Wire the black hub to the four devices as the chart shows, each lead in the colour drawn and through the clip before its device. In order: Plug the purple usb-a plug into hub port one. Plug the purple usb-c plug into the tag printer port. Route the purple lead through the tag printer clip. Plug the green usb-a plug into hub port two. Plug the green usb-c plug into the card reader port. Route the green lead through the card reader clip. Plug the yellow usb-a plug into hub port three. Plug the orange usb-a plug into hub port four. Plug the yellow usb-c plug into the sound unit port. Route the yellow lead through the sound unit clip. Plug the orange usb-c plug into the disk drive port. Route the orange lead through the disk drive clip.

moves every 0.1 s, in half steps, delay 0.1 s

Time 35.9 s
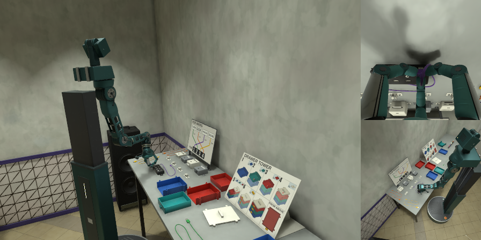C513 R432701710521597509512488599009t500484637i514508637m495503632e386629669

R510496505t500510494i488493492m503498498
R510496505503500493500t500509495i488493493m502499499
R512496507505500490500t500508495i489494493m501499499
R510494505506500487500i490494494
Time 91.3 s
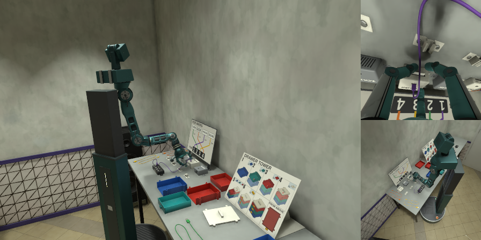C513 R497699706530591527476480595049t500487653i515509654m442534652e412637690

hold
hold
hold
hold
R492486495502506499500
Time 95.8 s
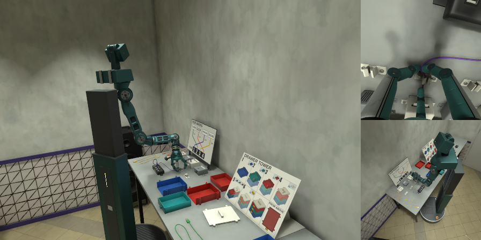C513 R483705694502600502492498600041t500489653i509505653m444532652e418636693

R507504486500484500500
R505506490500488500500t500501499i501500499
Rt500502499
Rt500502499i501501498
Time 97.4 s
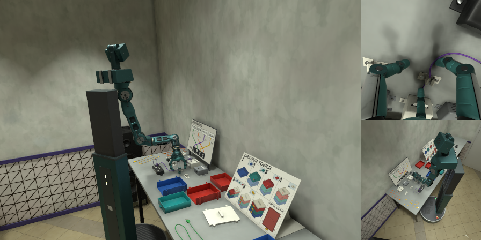C513 R484705692502600502482498598082t500463652i539523652m443533652e416636692

Rt500501501i499500503
Ri496498502
R497506499t500500498
R500502500501500494500t500499497
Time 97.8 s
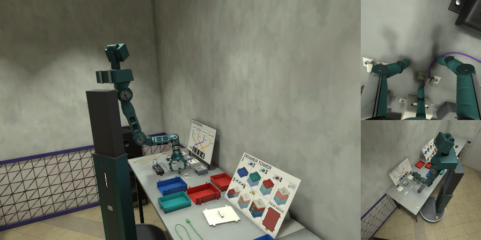C513 R483705692501600502482498598084t500464653i542524654m442533652e417636692

R500494500503500491500t500499498i498499501
R500476500508502487500t500499500
R498458501512504485500
R500454514512518482500t500500501
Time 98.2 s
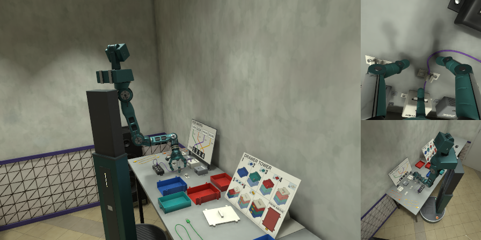C513 R484701692508599507482495598083t500463651i540523655m442533652e413637691

R501460531511532481500
R503464541511540481500
R506464542513538480500
R511468538512524478500
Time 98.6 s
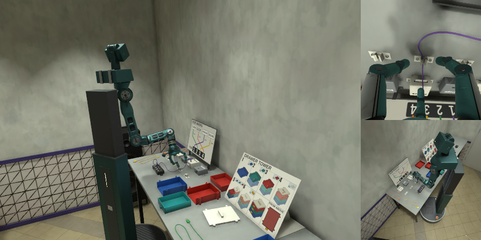C513 R484692699524596512504487599083t500463652i540523655m442533652e409638690

R514474532510510479500
R510484520507502486500
hold
hold
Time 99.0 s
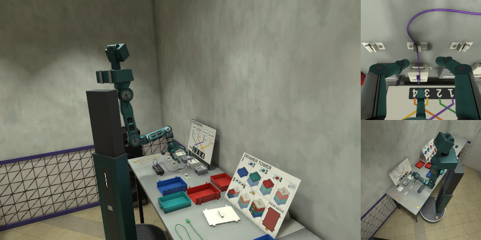C513 R487687705537591515510480597083t500463652i540523655m442533652e406638690

hold
hold
R506480487500494500500t500498493i494496490m505497500
R513460468498490501500t500502488i489494482m510494500
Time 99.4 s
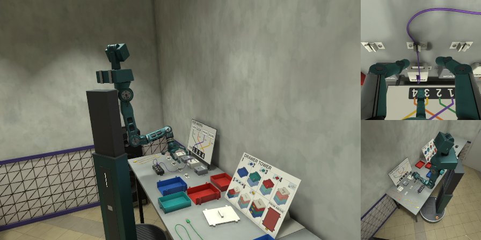C513 R487687705537592516509480597083t500463652i539523655m442533652e406638690

R521468436498486504500t500505486i490494483m511494500
R525488410498480504500t500509490i492495490m511494500
R520498399498478504500i491495496m511494500
R512500397496478505500i492496499m511494497
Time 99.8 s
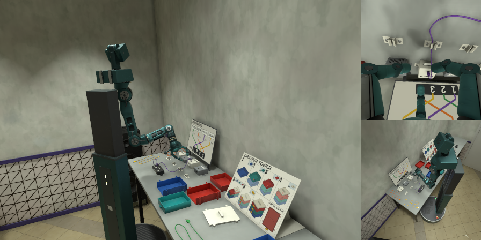C513 R492682690533593519497481598059t500470637i526515637m454526652e408638688

R501500395496478505500i495497500m510494493
R491500391495478503500t500501500m510494488
R481500393495478503500t500502500m511494487
R473500396495480503500t500503501m510494491
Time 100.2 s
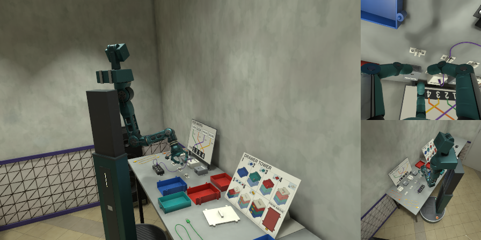C513 R491682667526594522481482597042t500473636i520512637m468518643e410637685

R463500400495480503500t500504501m509495496
R454500401495478503500t500495502i496498498m501499500
R445500405495478503500t500505496i490494494m511494494
R441500409495480503500t500502499i501500500m504498499
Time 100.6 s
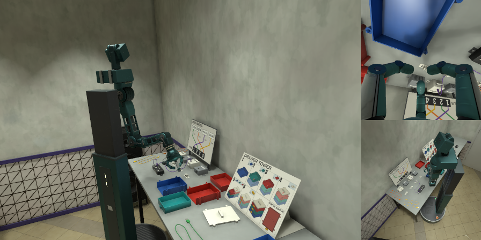C513 R483682645520595524467484593034t500473638i518511636m476514637e410637681

R447500430495484503500t500506497i497498498m506496496
R458500451497488502500t500500501i505503503m499501502
R474500471497492502500
R486500485
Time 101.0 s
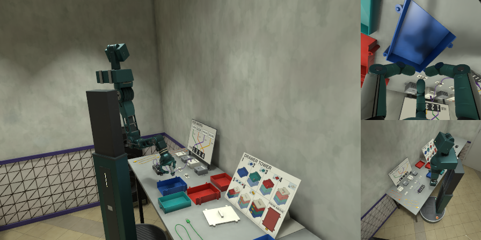C513 R472682631516596523457485589025t500478635i517510635m482510635e409637678

R494500494498498501500i502501501
hold
hold
hold
B497500505
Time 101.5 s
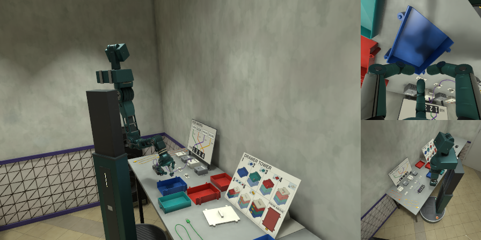C513 R471682630515596523456486589029t500477636i519511636m481511636e408637678

B492500513
B486500524
B481499533
B475499543
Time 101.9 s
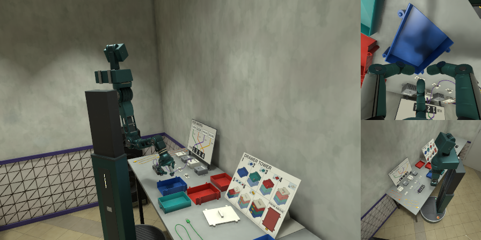C513 R471682631514596523451486586029t500477636i519511636m481511636e406637676

B470499549
R500500500 B466498557
B462498564
B459497569
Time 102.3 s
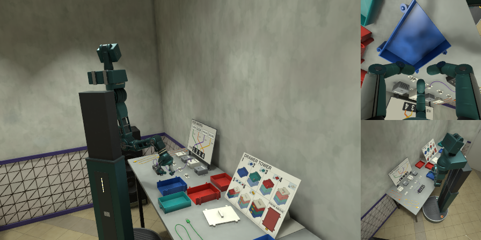C513 R469682633510596525438486577029t500477636i519511636m481511636e399637668

B456497573
R500500500 B454497577
B453496579
B452496582
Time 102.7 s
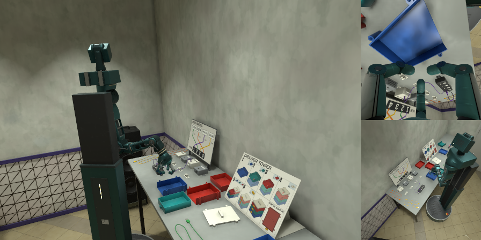C513 R466682635504596527423486562029t500477636i519511636m481511636e390637654

B452496580
B452496578
B454496577
B456497573
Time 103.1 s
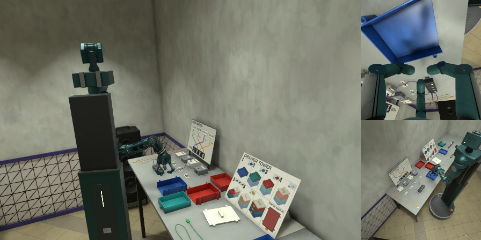C513 R463682637498596527410486541029t500477636i519511636m481511636e384637637

B459497568
B462497563
B466497557
R501500502 B470498548
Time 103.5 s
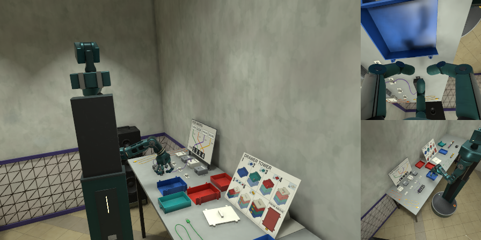C513 R460682637492596526403486521029t500477636i519511636m481511636e383637621

B475498540
R500500500 B481499532
B486499524
B491499515
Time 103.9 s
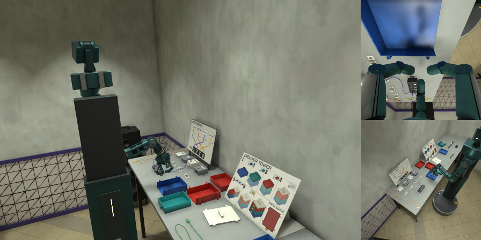C513 R458682637489596525402486510029t500477636i519511636m481511636e384637611

R501500502
B494499503
B486499502
B475499500
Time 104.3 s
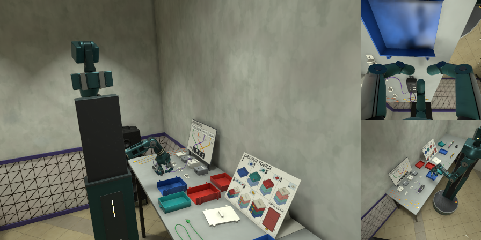C513 R459682636489596525401486508029t500477636i519511636m481511636e385637608

B465499497
B455500495
B448500494
B442500494
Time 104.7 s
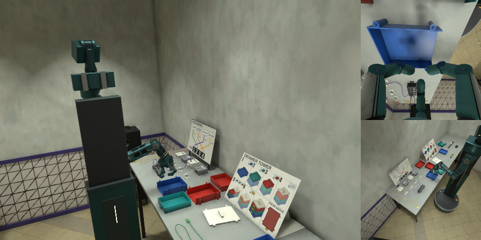C513 R465682622488596524401486508029t500477636i519511636m481511636e391637595

B437500495
B434501495
B433501495
B432501496
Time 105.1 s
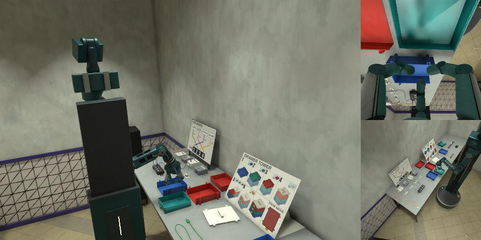C513 R477682596489596525401486508029t500477636i519511636m481511636e402637571

B433501498
B436501498
R498500501 B441501499
B446501499
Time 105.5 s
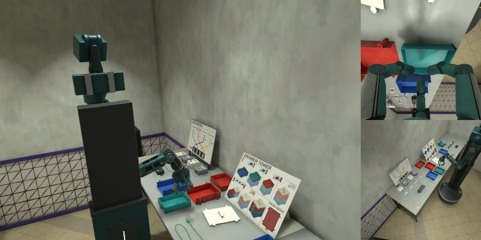C513 R489682569488596525401486508029t500477636i519511636m481511636e414637545

B453501500
B462501501
B471501501
B480501502
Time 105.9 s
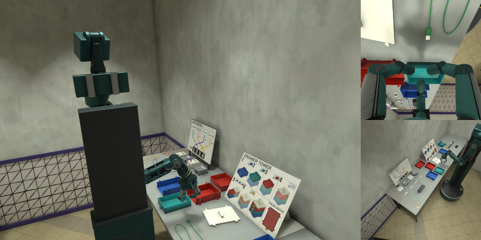C513 R497682551489596525401486509029t500477636i519511636m481511636e422637526

B490501502
hold
hold
hold
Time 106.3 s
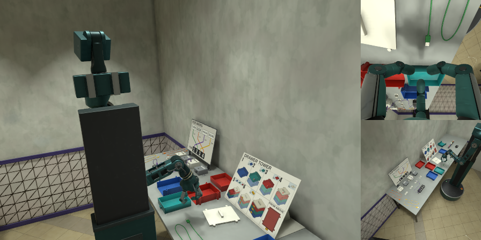C513 R498682548489596525401486508029t500477636i519511636m481511636e424637520

hold
hold
hold
hold
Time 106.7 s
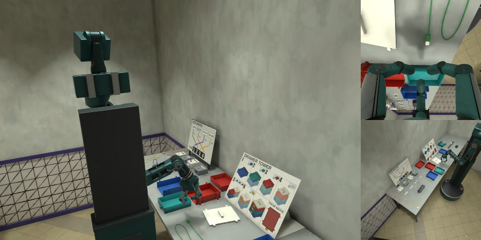C513 R498682549489596525401486508029t500477636i519511636m481511636e424637521

hold
R491502482500502500500 B500500500
R484508465
R484536465500504500500
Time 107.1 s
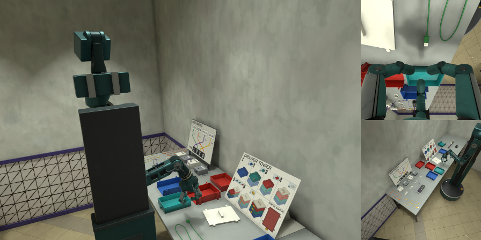C513 R497682546489596525401486509029t500477636i519511636m481511636e423637520

R488562474500506500500
R493564486
R498550497
R501530502
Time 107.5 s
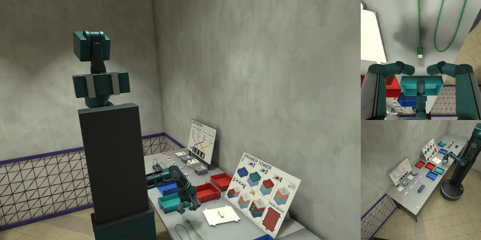C513 R495693541489596525402486512029t500477636i519511636m481511636e418638519

R500516500
R500506500
hold
hold
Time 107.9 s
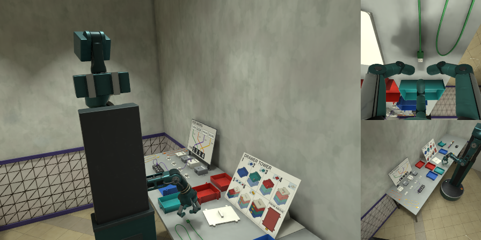C513 R495697542489596525402486512029t500477636i519511636m481511636e418638519

R500500500
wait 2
R501514497
R502530496
R502536496502498499500
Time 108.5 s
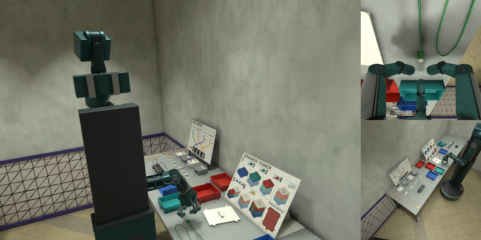C513 R495698541489596525402486512029t500477636i519511636m481511636e418638519

R502534496
R502530496
R502526499
R500518500
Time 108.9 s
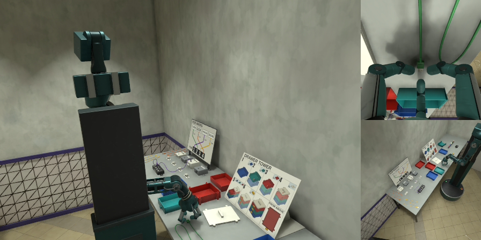C513 R495705541489596526402486511029t500477636i519511636m481511636e419638519

R500512500
hold
R500502500
R500502500
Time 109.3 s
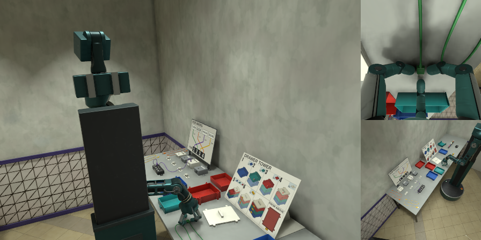C513 R495708541489596526402486511029t500477636i519511636m481511636e420638519

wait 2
Rt500503500i498499500m502499500
Rt500505500i496498500m504498500
hold
Rt500504500i496498500m504498500
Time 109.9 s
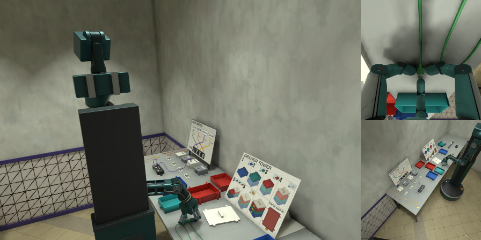C513 R495708541489596526402486511023t500481636i517510636m483510636e420638519

Rt500503500i496498500m503498500
Rt500500499i498499499m501499499
Rt500502498i495497497m504498497
Rt500503498i494496496m505497497
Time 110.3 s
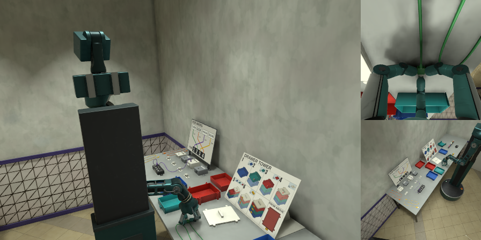C513 R495708541489596526402486511018t500482636i515509636m486508636e420638519

R501500502
R500492500
R500484500t500504498
R500480500
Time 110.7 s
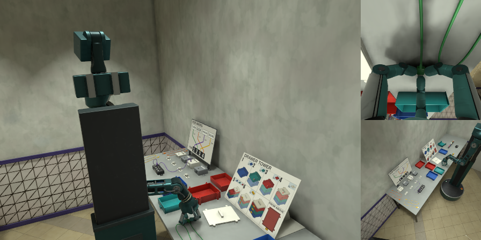C513 R495707541490596526402486511014t500482636i515509636m491505633e420638519

R498478501
R500470500
R500466500
R500478500
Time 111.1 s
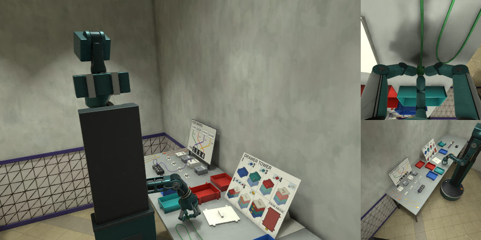C513 R495703541490596526401487511014t500482636i515509636m491505633e419638519

R500492500
hold
hold
R502484496503506498500t500505497i493496496m501499500
R506466491507514493500t500507496i491495494m503498498
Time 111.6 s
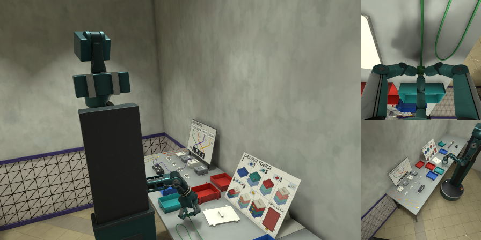C513 R495700541490596526402486511014t500482636i515509636m491505633e419638519

R512442485512524490500
R517420479516532487500i490494494m503498498
R534394475522542483500
R548378471528548481500i491495494m500500501
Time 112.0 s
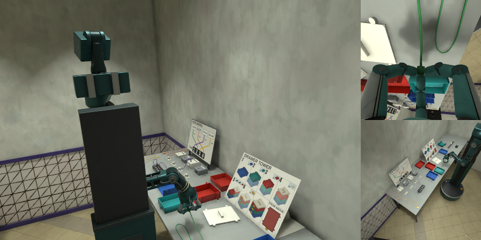C513 R498688538502594535404492526012t500483636i515509637m494504631e415638518

R552370466530550480500t500506497i492495495
R553366463532550479500t500505497i493496495m497501502
R550362463534548478500i494497496m497502502
R548360464535546477500t500504498i495497497m496502502
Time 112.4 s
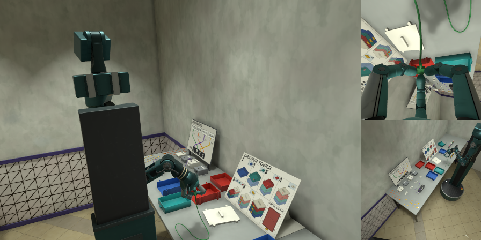C513 R510659531531582549419496558012t500483637i515509637m494504632e417638517

R548358467537542476500t500503498
R545356471540540477500
R546354475542536477500
R546350479544534476500t500504498i494497496m501500500
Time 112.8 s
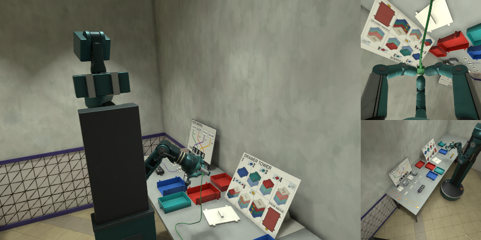C513 R521628524560559554440489580014t500482637i515509637m490506634e427637515

R544348483547532477500t500505497i493496495m501499499
R541344485549528476500m502499499
R538342485546524475500
R533340485543520474500
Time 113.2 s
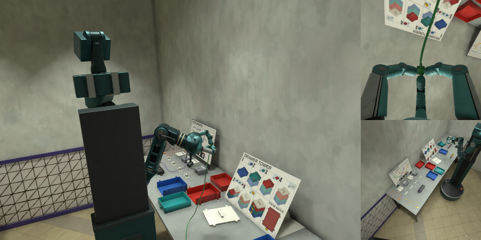C513 R531594520581528552457469585014t500482637i515509637m491505633e446631511

R530338488542518473500
R525334491539514472500
R519334497535508473500
R516334506529504474500t500504498i494497496m499501501
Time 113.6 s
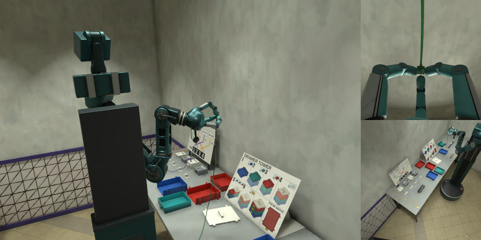C513 R538557517590496544460452578013t500482637i515509637m492505633e468616507

R510334520524498478500
R507338536519494478500
R506356572511484481500
R508380607504476488500
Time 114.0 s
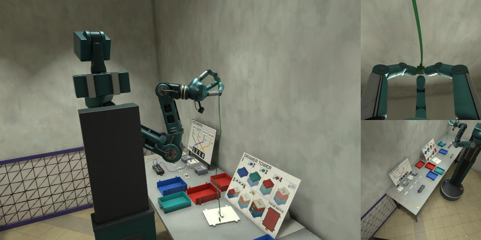C513 R540521521587472541450446568014t500482637i515509637m491505634e486593508

R504418638501470494500
R498452659499466498500
R490478669499462503500
R483492668499462506500
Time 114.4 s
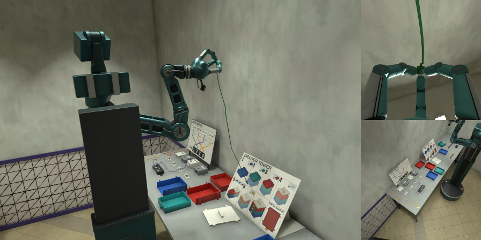C513 R541502549574467558434447554014t500482637i515509637m491505634e493577526

R474500665499464506500
R468504664498464504500
R461504664496464505500
R457506664497466507500
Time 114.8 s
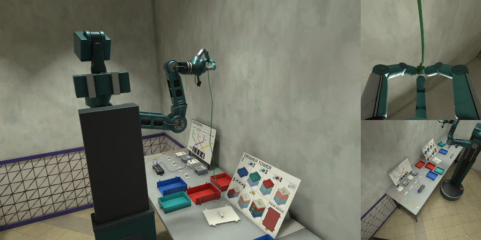C513 R536501582559470575425445537014t500482637i515509637m491505634e489575548

R447510661497468507500
R440514656496468505500
R433516651496468505500
R427518648494468506500
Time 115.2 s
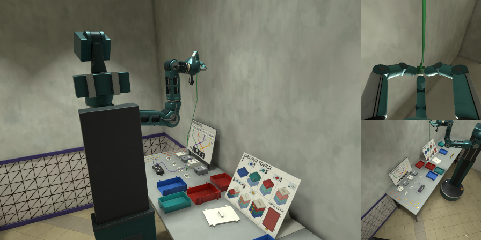C513 R524503622537475589420442517014t500482637i515509637m491505634e479573567

R417520644494470506500
R409522638496470505500
R400524632495472503500
R396526623495472503500
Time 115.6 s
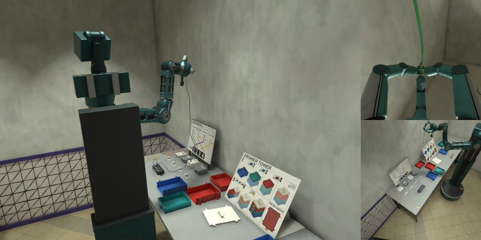C513 R506508654517479596421439500014t500482637i515509637m491505634e467571581

R405524600495476503500
R423518572497482502500
R450512544498488501500
R472506523498494501500
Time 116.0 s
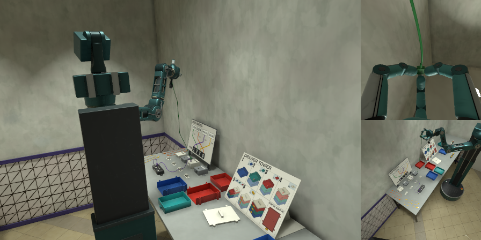C513 R485513676500482598423437489014t500482637i515509637m491505634e455569590

R488502508
R498500501
hold
hold
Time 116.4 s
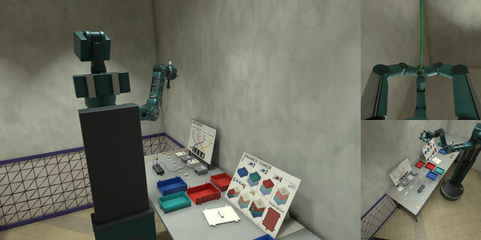C513 R481514680497483599424437487014t500482637i515509637m491505634e453569591

hold
hold
hold
hold
